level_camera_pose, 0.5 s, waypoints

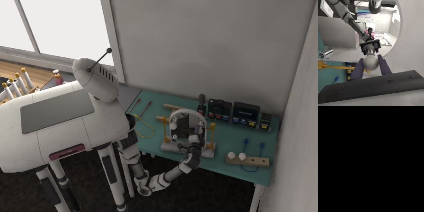R 135 1180 1136, 25 -1 97, -31 -95 7, 39. Base. Camera 1415, -5 66 75, 100 8 0
R534795534525499597469405507039 B500500500

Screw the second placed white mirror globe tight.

R534795534526499597481402504034
